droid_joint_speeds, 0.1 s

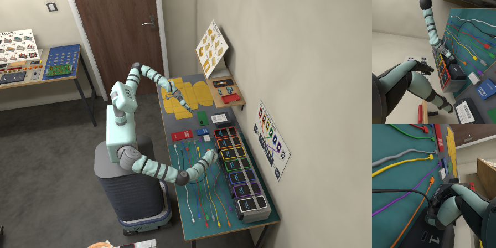R joints 65 37 -72 67 105 -36 -64, 606 -82 38, 49 0 -87, -4 100 -3, 2, tips 15 26 91, 16 44 92, 5 38 53. L joints 66 94 -63 127 95 -27 -27, 470 219 275, 59 -4 -81, -18 97 -17, 81, tips 13 10 103, 18 -89 104, 3 -90 105. Torso joints 280. Base. Camera 242 -1133 1635, 10 66 -75, 98 -19 -3

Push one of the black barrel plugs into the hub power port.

[-0.01, -0.08, 0.11, -0.17, 0.22, -0.21, -0.33, 1.00, 0.001, 0.025, -0.020, 0.004, -0.020, -0.015, 0.000, 0.000, 0.000, 0.00, -0.01, 0.00, -0.01, 0.01, 0.00, -0.01, 0.00, 0.000, 0.000, 0.000, 0.000, 0.000, 0.000, 0.000, 0.000, 0.000, 0.000, 0.000, 0.000, 0.00]
